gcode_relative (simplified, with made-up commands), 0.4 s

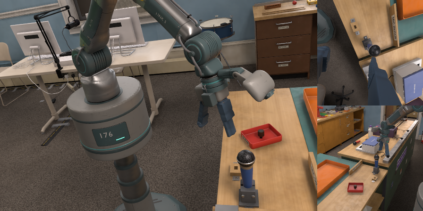R 552 391 261, 19 14 -97, 81 54 23, 90. Camera 1228 185 751, -88 3 -47, 14 97 -19

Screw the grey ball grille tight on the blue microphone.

G91 G1 X-44.3 Y-20.7 Z13.7 A-5.4 B-9.8 C28.3 S90.0
